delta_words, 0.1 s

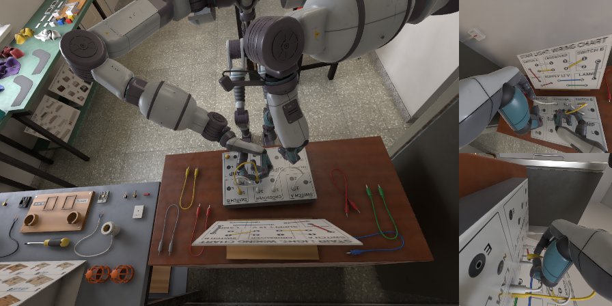R -9 704 281, 13 46 -88, 98 -21 4, 0, tips 23 42 133, 27 67 136, 9 56 79. L 49 480 288, -13 97 22, -50 -25 83, 8, tips 24 -38 133, 26 -79 135, 9 -55 92. Base. Camera 799, -14 86 49, 99 16 0

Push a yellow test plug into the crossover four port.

R left 1 down 2 away 1t504517493i504484491m500500500 L right 0 open 1t500501500i500499500m500500500 B500500500
